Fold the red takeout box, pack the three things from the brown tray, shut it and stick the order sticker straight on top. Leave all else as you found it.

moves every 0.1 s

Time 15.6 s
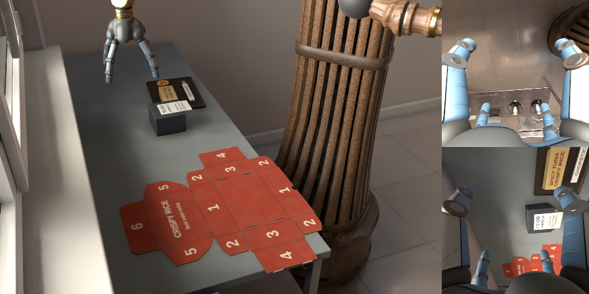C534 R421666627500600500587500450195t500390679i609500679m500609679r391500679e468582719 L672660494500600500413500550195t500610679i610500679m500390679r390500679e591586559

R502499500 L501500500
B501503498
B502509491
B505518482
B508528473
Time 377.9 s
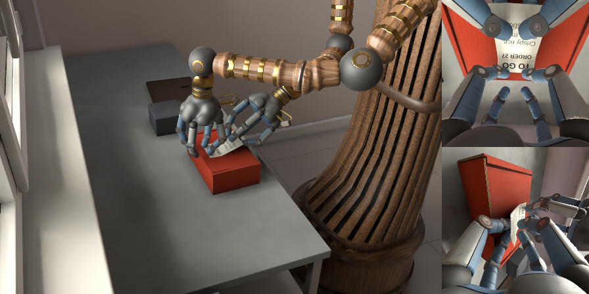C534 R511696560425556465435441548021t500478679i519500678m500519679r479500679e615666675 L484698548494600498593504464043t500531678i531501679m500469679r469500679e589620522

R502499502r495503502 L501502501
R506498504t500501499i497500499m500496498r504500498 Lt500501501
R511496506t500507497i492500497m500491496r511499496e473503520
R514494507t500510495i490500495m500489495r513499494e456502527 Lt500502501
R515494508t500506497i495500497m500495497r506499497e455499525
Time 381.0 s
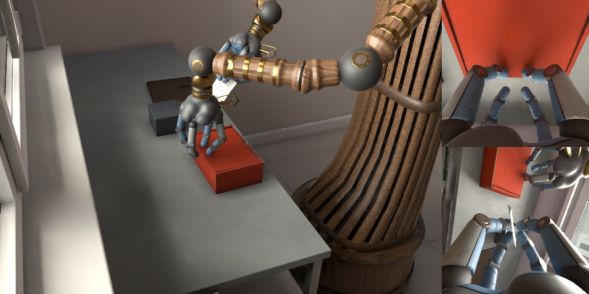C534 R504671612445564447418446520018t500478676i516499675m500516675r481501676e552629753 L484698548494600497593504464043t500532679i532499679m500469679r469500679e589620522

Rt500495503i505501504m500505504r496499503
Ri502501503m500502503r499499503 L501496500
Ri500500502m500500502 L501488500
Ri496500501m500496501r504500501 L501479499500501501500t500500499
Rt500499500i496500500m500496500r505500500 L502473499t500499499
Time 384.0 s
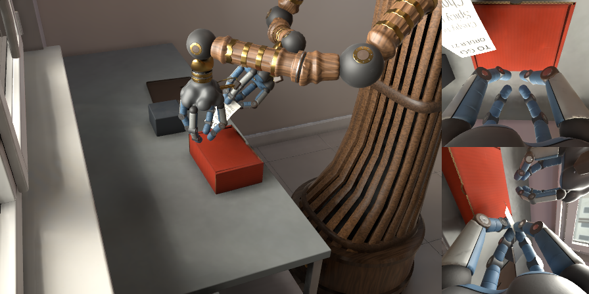C534 R508676582424551459436455562014t500477677i509498678m499510679r490498678e563655714 L486685549498600500592501462031t500526679i525500678m500475678r475500678e588616518

R509507461488513503500r511502493 Lt500499500m500499500r499500500
R508510465489510504500 Li501500501m500499501
R507514471491507505500
R506517478493504505500
R505518483496501505500 Lt500501500
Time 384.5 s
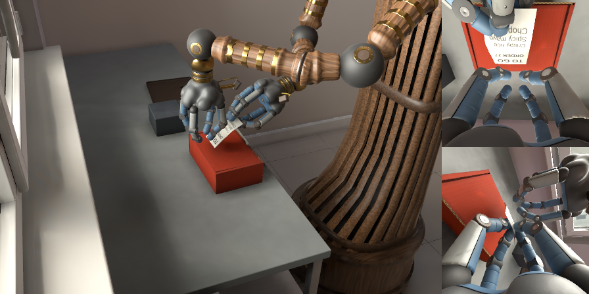C534 R511683564415539465451464579013t500477677i509498678m499510679r490497678e585665692 L487685548498600500592501462030t500525679i526500679m500475679r475500679e588616518

R503513490
R502506497
Rt500502499i491502495m501490494r508503496
Rt500501499i493502496m501491495r506503497
hold
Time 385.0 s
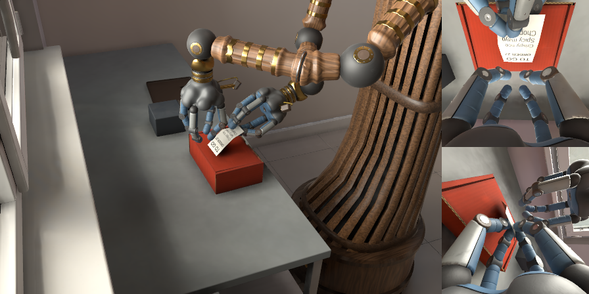C534 R511686561414536464452463580013t500478677i509498678m499510679r491496678e588665690 L487685549498600500592501462031t500526679i526500679m500475679r475500679e588616518

hold
hold
R501499502
L500499502
R500499502
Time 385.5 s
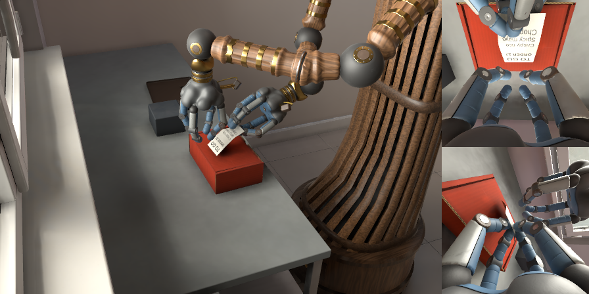C534 R511686561414536464452463579013t500478677i509498678m499510679r490496678e587665690 L486685549498600500592501462031t500526679i526500679m500475679r475500679e588616518

hold
hold
R497501504499500501500
R494503506
R496506506
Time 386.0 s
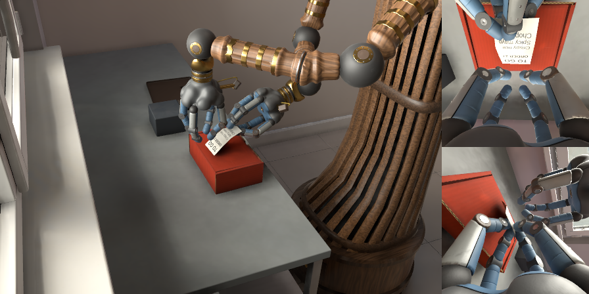C534 R509687563414535464452464580013t500478677i509498678m499510679r490496678e585665691 L486685549498600500592501462031t500526679i526500679m500475679r475500679e588616519

R501508504 L501499501
R503508504501500498500
R505508503502500497500 L502500501
R506509502502500495500 L503506502
R505509502502500493500 L504511502
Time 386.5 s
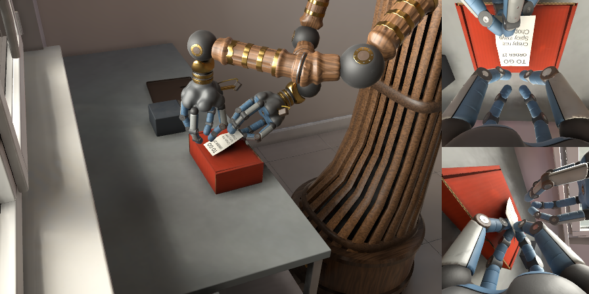C534 R511693564416541465450465579013t500478677i509498678m499510679r490496678e585665692 L487687549498600500592501462031t500526679i526500679m500475679r475500679e588616519

R503508502503500492500 L504508502
R502507502504500492500 L502502501
R502504501502500495500
hold
R501500502t500502499i492502495m501490494r507504496
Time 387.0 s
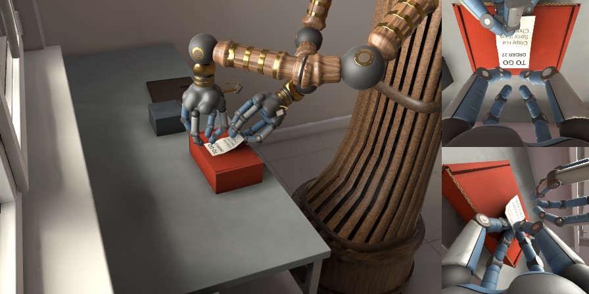C534 R512696564420550467447466577013t500478677i509498678m499510679r491496678e588665690 L488689549498600500592501462031t500526679i526500679m500475679r475500679e589618519

Rt500503499i490502494m501489494r508504495
Rt500504498i489502493m501488493r509504494
Rt500506497i486502491m501484490r513504492 L502500501t500498500i497500499m500504499r502500500
Rt500513493i476502483m500474482r522504484 L509505505500499500500t500495500i494500499m500506499r504500500
Rt500518489i469502476m501467475r529504477 L515511509500498500500i495500500m500505500r504500500
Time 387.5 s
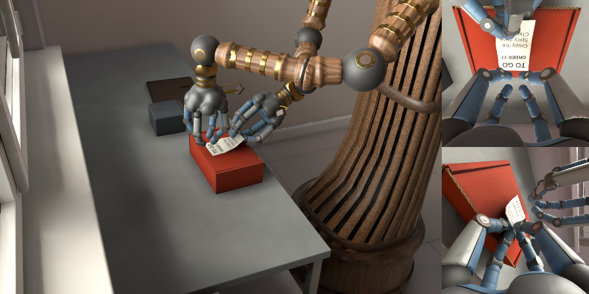C534 R512696564420550467447466578010t500479676i509498678m499509678r492496677e587665690 L490691550498600500593501463024t500522679i522500678m500479679r477500679e590619519

Ri468502476r529504477 L516513509500498500500t500495500i496500500m500504500r505500500
Rt500514491i472502479m501470478r526504481 L512512507500498500500t500499500i499500500m500501500r501500500
Rt500509495i478502485m501477484r519504487 L507511505t500494497i492500496m500508496r508500496
Rm502477484 L504510503t500499500i498500500m500501500r502500500
L503509501t500497499i495500498m500505498r505500498
